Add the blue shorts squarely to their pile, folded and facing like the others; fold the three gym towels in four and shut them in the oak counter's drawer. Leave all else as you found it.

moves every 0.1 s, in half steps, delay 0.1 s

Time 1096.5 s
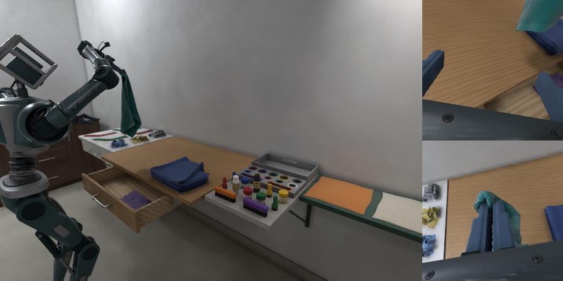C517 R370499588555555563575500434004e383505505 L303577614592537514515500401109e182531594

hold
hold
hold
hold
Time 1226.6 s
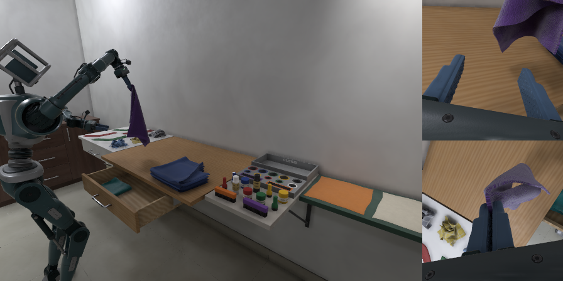C517 R366523625537591517496520402003e343500546 L319591624591527530532500405065e216564660

hold
hold
hold
hold
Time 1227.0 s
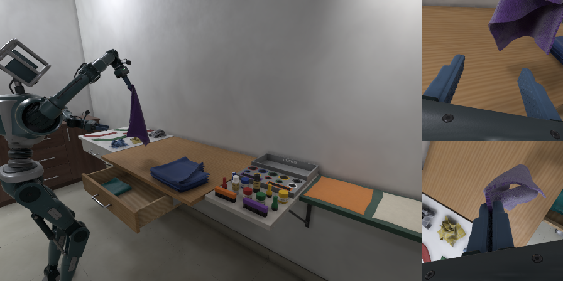C517 R366523625537591517496520402003e343500546 L319591624591527530532500405065e216564660

hold
hold
hold
hold
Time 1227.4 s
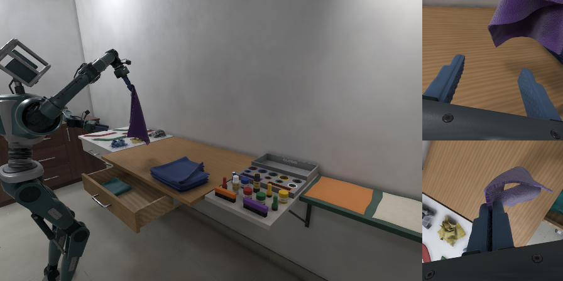C517 R366523625537591517496520402003e343500546 L319591624591527530532500405065e216564660

hold
hold
R502500498494486497500 L502500500500502500500
R503500494491474495500 L504500503500506500500
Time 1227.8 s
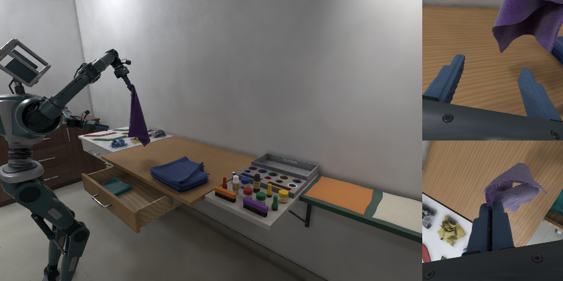C517 R366523625537591517496520402003e343500546 L319591624591527530532500405065e216564660

R503500494489470494500 L503502505500506500500
R503498494489470494500 L504502503500506500500
R503498494489468494500 L504500503500508500500
R503500492489468494500 L504500503500508500500
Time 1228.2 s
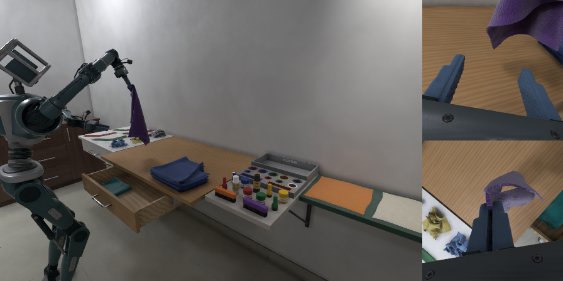C517 R367523624537591518517512402003e344501545 L320591624592527526528500404065e215563660

R503500492489470494500 L504500503500506500500
R503500494489470494500 L504502503500506500500
R503500494488468496500 L504502503500508500500
R503500494488468496500 L504500503500508500500
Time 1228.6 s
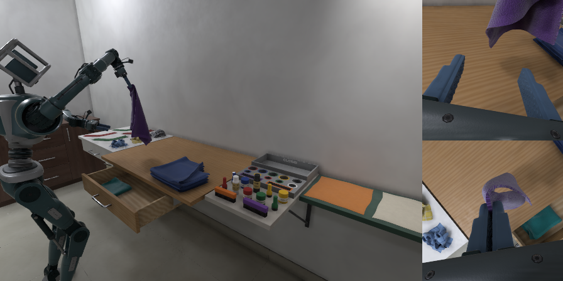C517 R367523623536591518539503408003e346501543 L321591625594527522523500403065e212562660

R505500495489470494500 L504500503500506500500
R503500494489470494500 L504502503500506500500
R503500494489470494500 L504502503500506500500
R503500494489468494500 L504500503500508500500
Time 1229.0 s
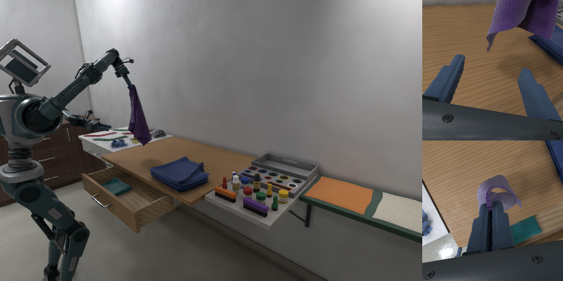C517 R368523622535592519557495418003e347501542 L322591625595527517518500402065e210561661

R503500492489468494500 L504500503500508500500
R505500493489470494500 L504502503500506500500
R505500495489470494500 L504502503500506500500
R503500496489468494500 L504500503500506500500
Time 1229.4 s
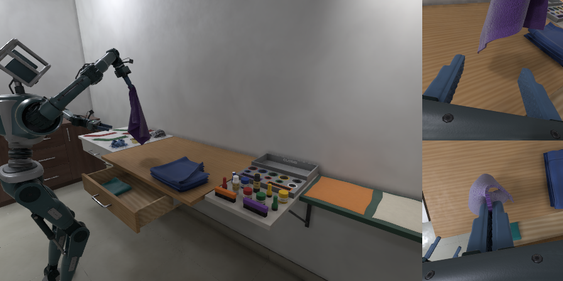C517 R369523620534592519576485436003e348502541 L323591626595527512512500401065e209560661

R503500494489468494500 L504500503500506500500
R503500494491470495500 L504502503500508500500
R503500494491470495500 L504502503500508500500
R503500494489470494500 L504500503500506500500
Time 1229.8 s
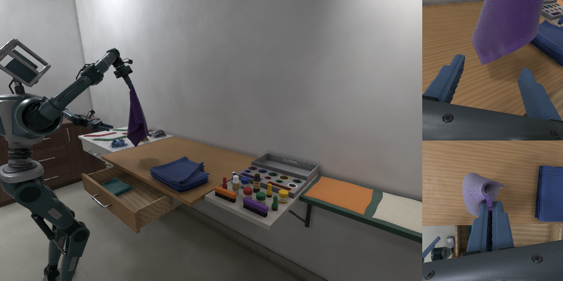C517 R370523619534592520587477457003e350502540 L323592626596527507507500400065e208559661

R503500494489468494500 L504500503500506500500
R503500494491468495500 L504502503500508500500
R503500492491470495500 L504502503500508500500
R503498492489470494500 L504500503500506500500
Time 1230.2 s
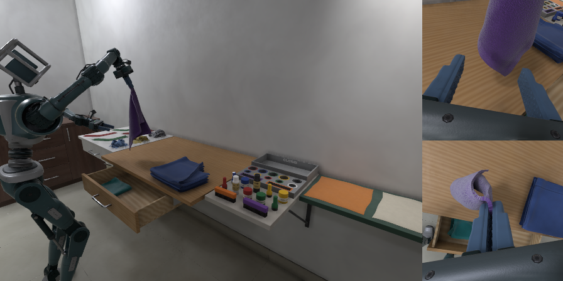C517 R370523618533592520594471480003e351503538 L324592627596527502502500400065e207559661

R503498494489468494500e501496494 L503500505500506500500
R505500495489468494500 L503500505500506500500
R503500492489466494500 L504500503500508500500
R503500492489464492500 L504502503500508500500
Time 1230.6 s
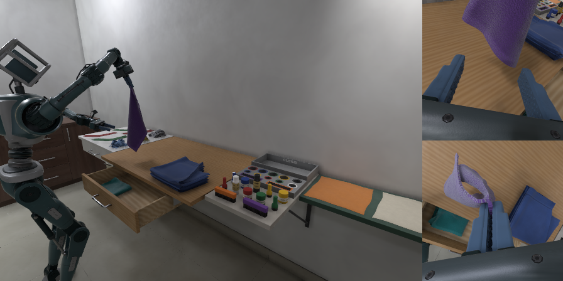C517 R371523616532593520594467505003e352503537 L325592628596527497497500400065e206558661

R505500495489464492500 L504502503500508500500
R505500495489464494500 L504502503500508500500
R503500492489464494500 L503502505500508500500
R503500492489466492500 L504500503500508500500
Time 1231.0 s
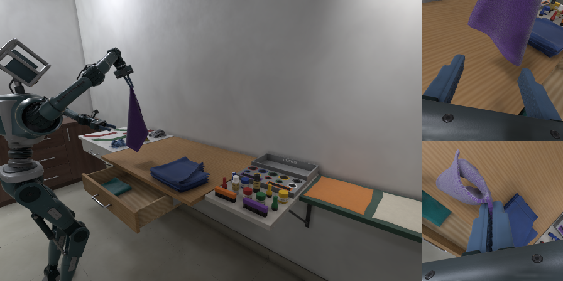C517 R372523615531593521587464532003e353504536 L326592628596527491491500400065e206557661

R503500494493478495500
hold
hold
L500500500
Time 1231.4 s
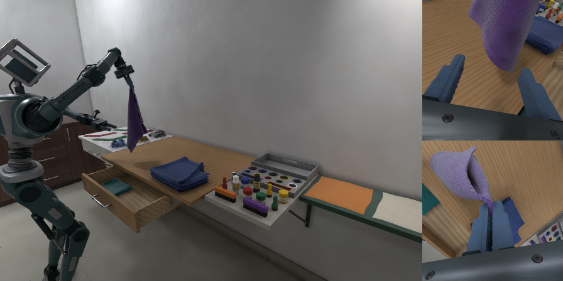C517 R373523614530593521580463548003e354504534 L326592629595527488487500401065e206557661

R500500500500498500500
R500500498496484497500 L502502502500504500500
R503500494491470495500 L504502503500506500500
R503500492489464492500 L506500503500508500500
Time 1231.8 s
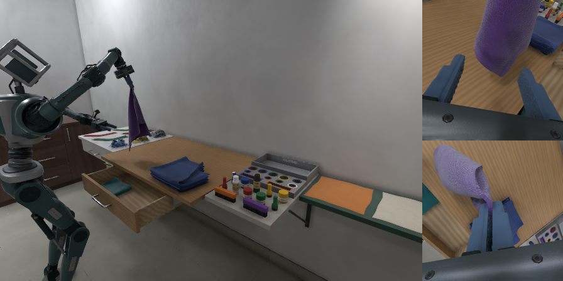C517 R373523614530593522577463552003e354504534 L326592629595527487486500401065e206557661

R503500492489464492500 L506500503500508500500
R503500492489464492500 L504502503500508500500
R505500493489464492500 L503502505500508500500
R505500495489466494500 L504500503500508500500
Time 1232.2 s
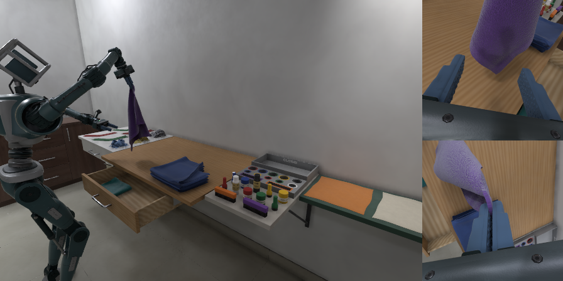C517 R373523612529593522561464571003e355505533 L327593629594527482481500402065e206557661

R503500494489468494500 L504500503500506500500
R503500494491468493500 L504500503500506500500
R503500492491468493500 L502500502500508500500
R503500494491468495500 L503500505500508500500
